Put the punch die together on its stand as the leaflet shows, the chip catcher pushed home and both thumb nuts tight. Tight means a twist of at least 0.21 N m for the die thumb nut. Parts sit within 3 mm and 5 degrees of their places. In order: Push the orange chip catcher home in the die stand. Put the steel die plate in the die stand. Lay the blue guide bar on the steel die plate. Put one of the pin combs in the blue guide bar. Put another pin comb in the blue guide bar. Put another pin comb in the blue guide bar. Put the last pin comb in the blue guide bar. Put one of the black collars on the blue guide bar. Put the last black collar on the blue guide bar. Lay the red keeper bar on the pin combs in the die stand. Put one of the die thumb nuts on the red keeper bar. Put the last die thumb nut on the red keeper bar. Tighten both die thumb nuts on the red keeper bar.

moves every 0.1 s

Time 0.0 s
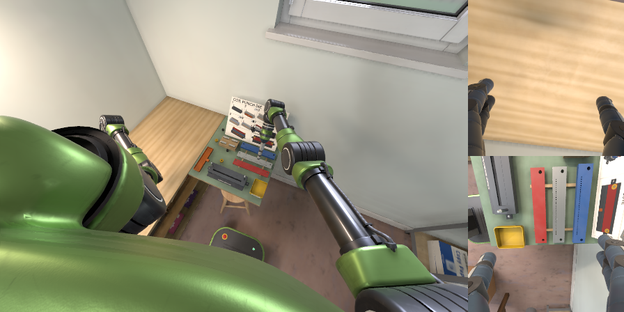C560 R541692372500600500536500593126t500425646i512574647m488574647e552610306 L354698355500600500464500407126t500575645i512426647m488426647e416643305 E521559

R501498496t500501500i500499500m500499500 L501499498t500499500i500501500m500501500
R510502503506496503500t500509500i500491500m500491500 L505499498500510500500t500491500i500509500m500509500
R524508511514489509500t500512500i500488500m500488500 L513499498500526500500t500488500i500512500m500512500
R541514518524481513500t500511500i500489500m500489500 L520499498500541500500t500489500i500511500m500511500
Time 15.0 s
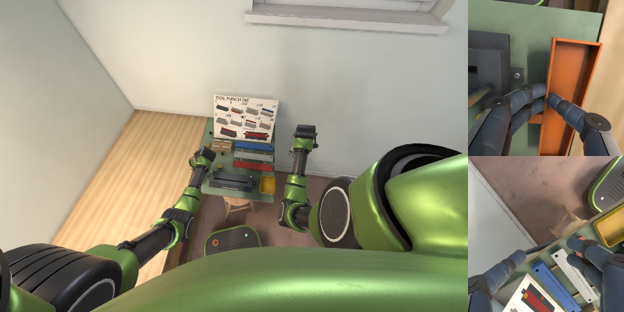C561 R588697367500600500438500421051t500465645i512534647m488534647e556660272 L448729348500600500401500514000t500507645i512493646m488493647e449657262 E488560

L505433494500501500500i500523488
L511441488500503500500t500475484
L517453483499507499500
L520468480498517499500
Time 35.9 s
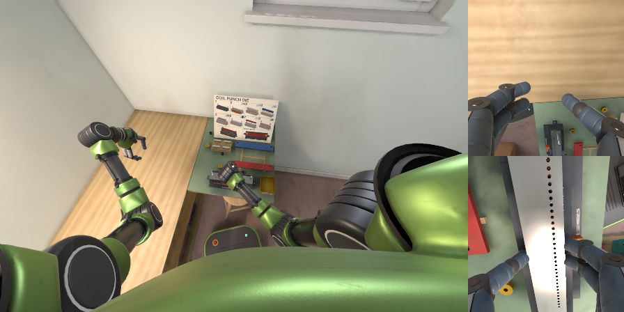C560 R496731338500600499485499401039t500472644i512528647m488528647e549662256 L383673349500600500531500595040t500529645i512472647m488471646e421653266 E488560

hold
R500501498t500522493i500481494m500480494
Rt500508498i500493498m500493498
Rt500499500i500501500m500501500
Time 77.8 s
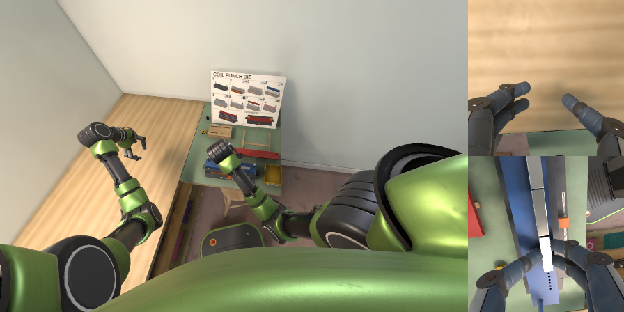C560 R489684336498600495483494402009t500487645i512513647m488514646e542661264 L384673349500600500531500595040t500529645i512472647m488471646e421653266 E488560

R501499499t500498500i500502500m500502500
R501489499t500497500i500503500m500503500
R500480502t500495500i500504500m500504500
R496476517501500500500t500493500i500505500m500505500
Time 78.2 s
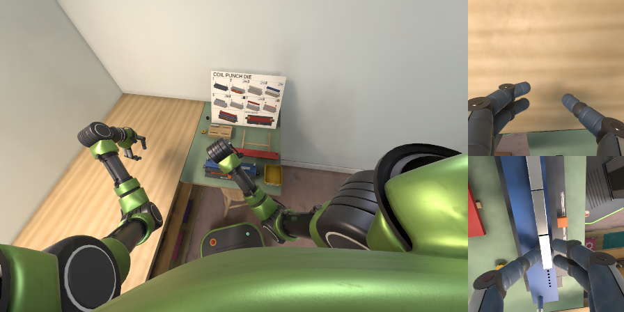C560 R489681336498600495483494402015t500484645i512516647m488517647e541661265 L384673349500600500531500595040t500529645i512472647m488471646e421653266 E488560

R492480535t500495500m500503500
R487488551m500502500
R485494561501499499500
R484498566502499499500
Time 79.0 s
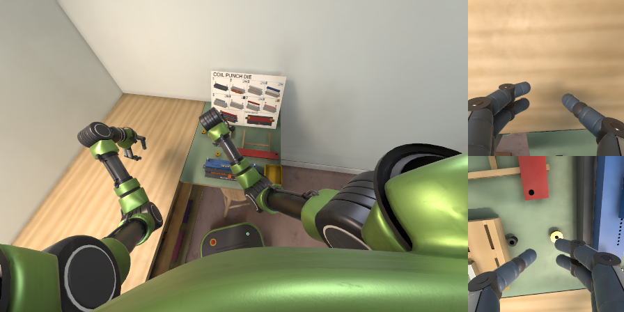C560 R480677371500600496485496401023t500479645i512520647m488520647e525651290 L384673349500600500531500595040t500529645i512472647m488471646e421653266 E488560

R484500569502499501500
R483500569503499501500
R483500568
R484502565503499500500
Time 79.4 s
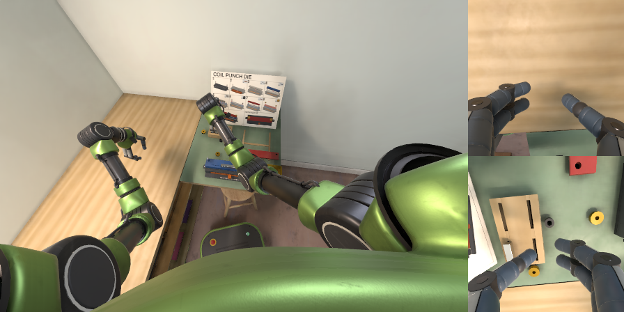C561 R475677393500600498486498401024t500479645i512520647m488520647e518639306 L384673348500600500531500595040t500529645i512472647m488471646e421653265 E488560

R485506559
R490513542
R495518522
R499515507
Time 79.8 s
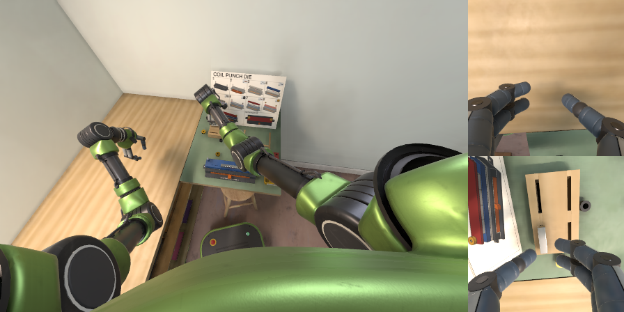C561 R471681409500600499486499401024t500479645i512520647m488520647e513625318 L384673348500600500531500595040t500529645i512472647m488471646e421653265 E488560

hold
hold
R501501499
hold
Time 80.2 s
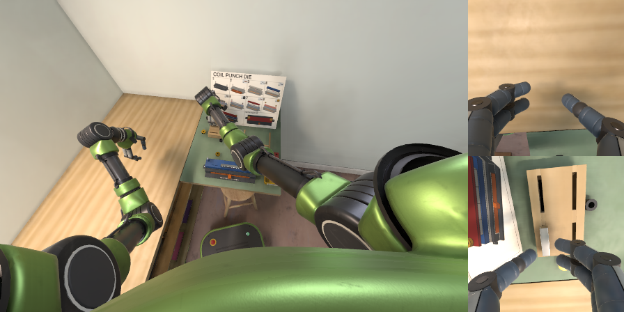C561 R470683410500600500486500401024t500479645i512520647m488520647e513625318 L384673348500600500531500595040t500529645i512472647m488471646e421653265 E488560

hold
R502507500
R502514500501499500500
R503519499
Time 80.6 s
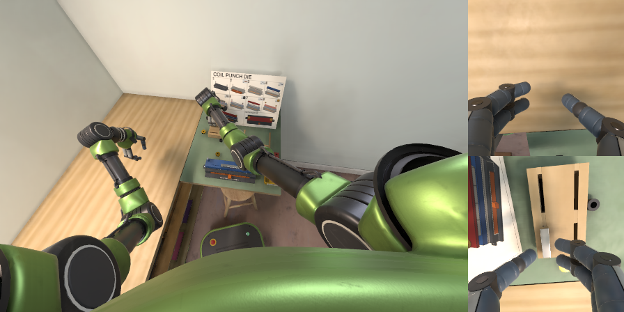C561 R471685410500600500486500401024t500479645i512520647m488520647e513625318 L384673348500600500531500595040t500529645i512472647m488471646e421653265 E488560

R502519499
R502517499500499500500
R501512499
R501507499
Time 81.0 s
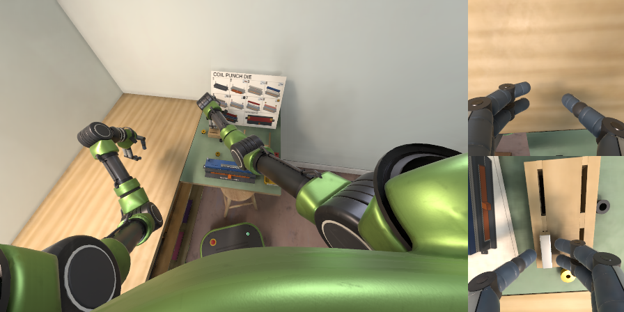C561 R471691410500600500488500401024t500479645i512520647m488520647e513625318 L384673348500600500531500595040t500529645i512472647m488471646e421653265 E488560

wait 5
R502499499
hold
hold
R502498498t500505500i500494500m500495500
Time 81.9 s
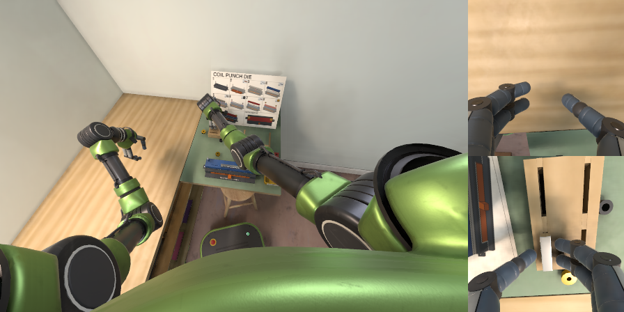C561 R471692410500600500488500401023t500479645i512520647m488520647e513624318 L384673348500600500531500595040t500529645i512472647m488471646e421653265 E488560

hold
Ri500494500m500495500
Rt500505500i500494500m500495500
Rt500505500i500494500m500495500
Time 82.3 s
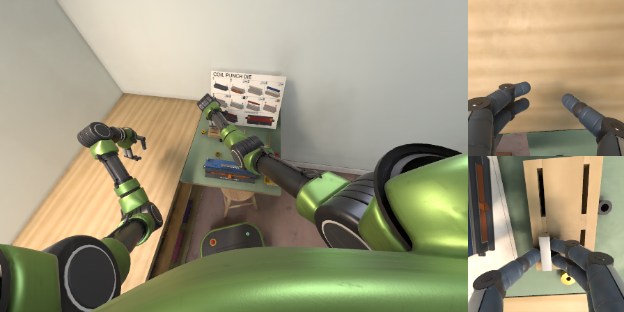C561 R471692410500600500488500401011t500485645i512513647m488514647e513625318 L384673348500600500531500595040t500529645i512472647m488471646e421653265 E488560

Ri500494499m500495500
Rt500499500i500499499m500495500
R502499499t500504498i500495498m500497499
R502496499t500508496i500493497m500495497
R502493499t500512495i500491496m500494496
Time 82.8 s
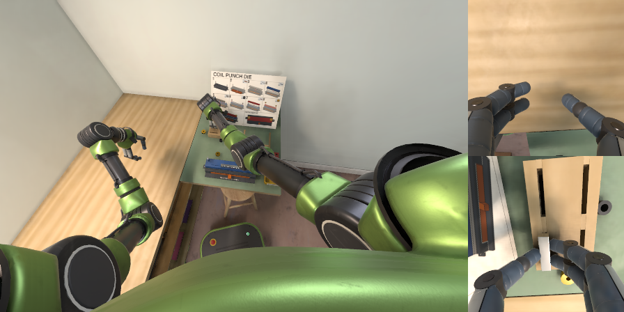C561 R471692410500600500488500401009t500485645i512512647m488512647e513625318 L384673348500600500531500595040t500529645i512472647m488471646e421653265 E488560

R501486499
R501481499i500491497
R501478499m500493498
R501478496t500509497
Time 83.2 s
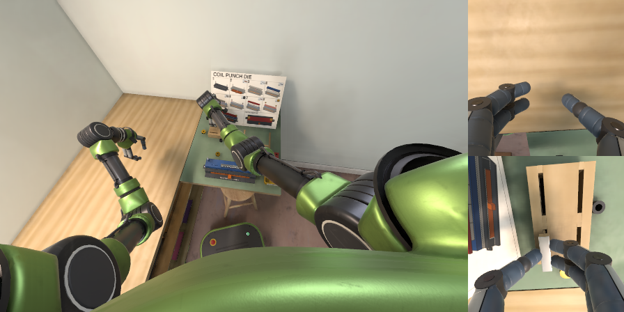C561 R471687410500600500488500401008t500487645i512512647m488512646e513626317 L384673348500600500531500595040t500529645i512472647m488471646e421653265 E488560

R503482485
R504487470
R505490451499501500500
R506490436
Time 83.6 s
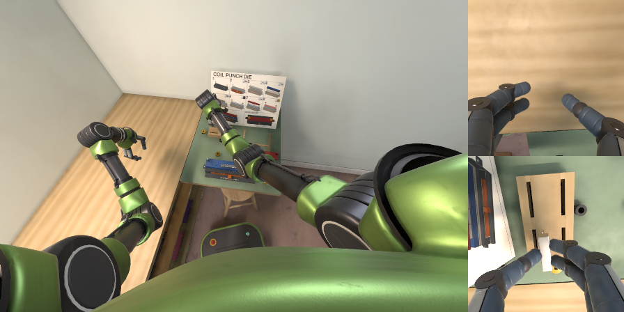C561 R472682402500600500487500401008t500486645i512512647m488512647e516633311 L384673348500600500531500595040t500529645i512472647m488471646e421653265 E488560

R507490427498500500500
R508490424498500500500
R508490423
R508490423498501500500
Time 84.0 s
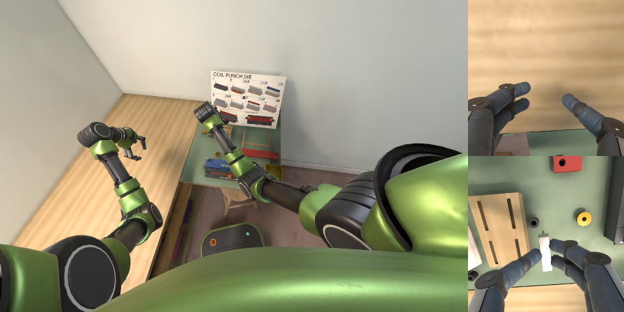C561 R473679380499600499487499401008t500486645i512512647m488512647e521647295 L384673348500600500531500595040t500529645i512472647m488471646e421653266 E488560

R508490423497501500500
R507490423
R507490424
R507491427498500500500
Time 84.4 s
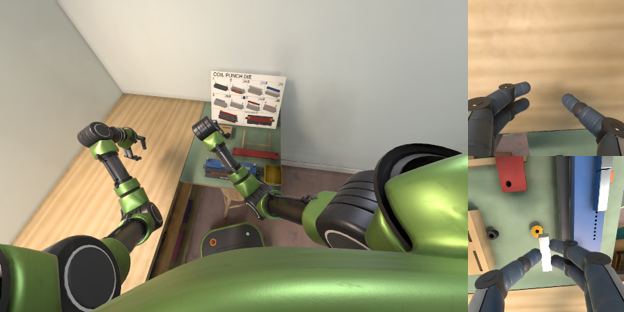C560 R475676356499600498486498401008t500486645i512512647m488512647e527655281 L384673349500600500531500595040t500529645i512472647m488471646e421653266 E488560

R507496438498500500500
R505501453
R504503472
R502502486
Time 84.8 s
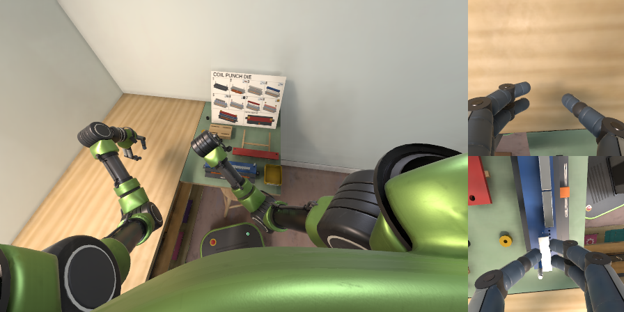C560 R477676339499600497486497401008t500486645i512512647m488512647e532659272 L384673349500600500531500595040t500529645i512472647m488471646e421653266 E488560

hold
R501500498499500500500
hold
R501499499
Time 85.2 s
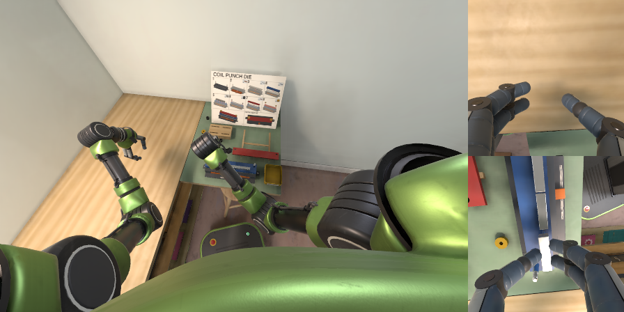C560 R477676338499600496486496401008t500486645i512512647m488512647e532659271 L384673349500600500531500595040t500529645i512472647m488471646e421653266 E488560

hold
R500501499500501502500
R500504499501501503500
R501507499501501503500
R501509499
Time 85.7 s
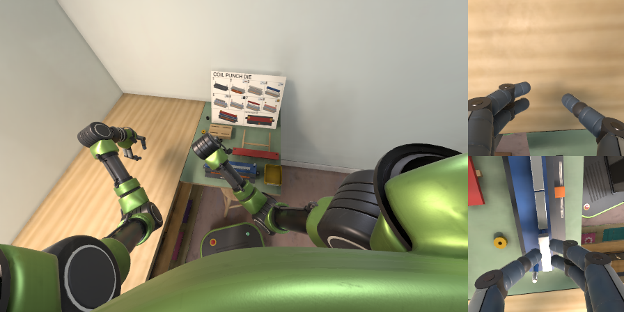C560 R477677338497600496486496401008t500486645i512512647m488512647e533659270 L384673349500600500531500595040t500529645i512472647m488471646e421653266 E488560

R501507499
hold
hold
hold
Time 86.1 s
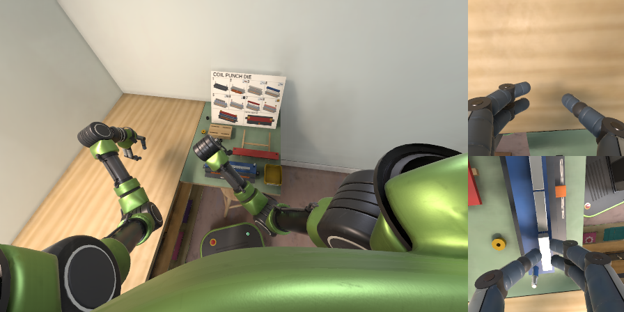C560 R477679338497600496485496401008t500486645i512512647m488512647e534659270 L384673349500600500531500595040t500529645i512472647m488471646e421653266 E488560

hold
R501504499
R501509499
R501513499
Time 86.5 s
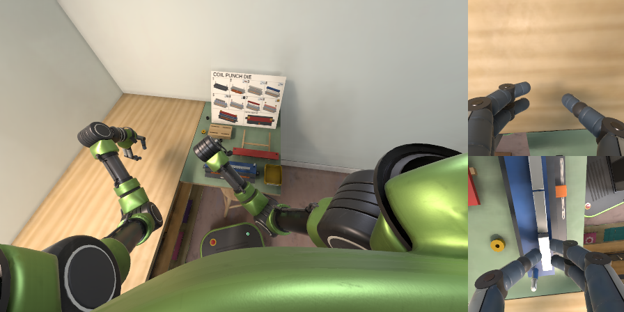C560 R477681338497600496485496401008t500486645i512512647m488512647e534659269 L384673349500600500531500595040t500529645i512472647m488471646e421653266 E488560

R500513500
R500509499
Rm500492497
hold
hold
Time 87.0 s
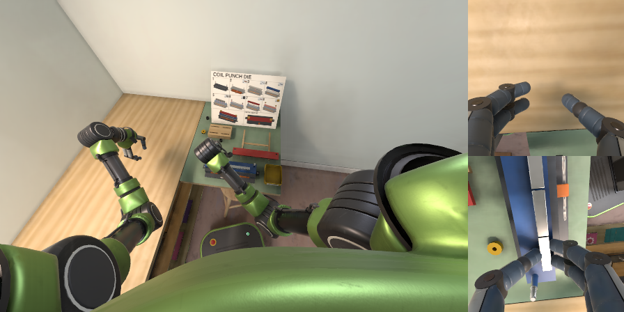C560 R477684338497600496485496401009t500486645i512512647m488512647e535660269 L384673349500600500531500595040t500529645i512472647m488471646e421653266 E488560

Rt500505498i500496498m500496498
Rt500501500i500500501m500501500
Rt500498500i500502500m500502500
R500499499t500497500i500503500m500503500
R501491499t500496500i500504499m500504500
R502480501t500493500i500508499m500506500
R505468507501501500500t500495500i500506500
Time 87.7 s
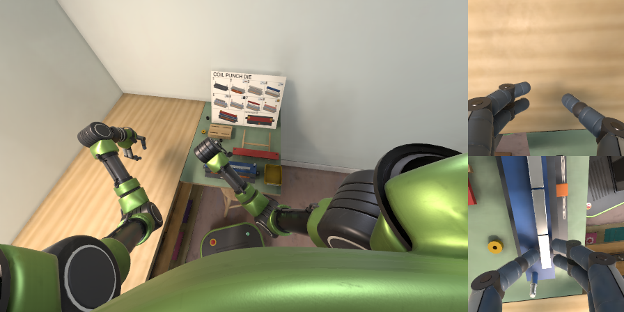C560 R477682338496600496486496401018t500482645i512516647m488517647e535660269 L384673349500600500531500595040t500529645i512472647m488471646e421653266 E488560

R508462516501503500500t500497500i500504500
R514467531501505499500
R520474544501506499500
R524481553501508498500
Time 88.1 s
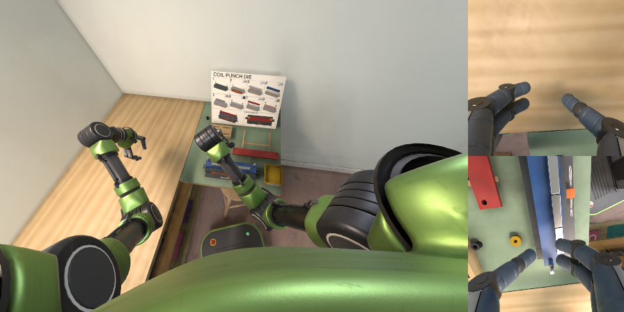C560 R480671346497600498481497402024t500479645i512520647m488520647e531657276 L384673349500600500531500595040t500529645i512472647m488471646e421653266 E488560

R526485557501508498500
R527490558502509498500
R526496555502509498500
R521507543
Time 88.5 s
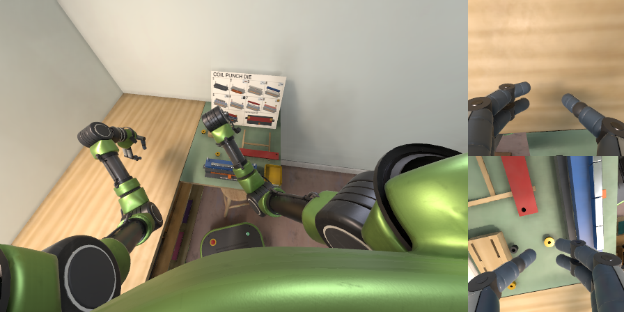C561 R488668364499600499472498404024t500479645i512520647m488520647e528653286 L384673349500600500531500595040t500529645i512472647m488471646e421653266 E488560

R514516528
R507516513501501499500
R503510505
hold
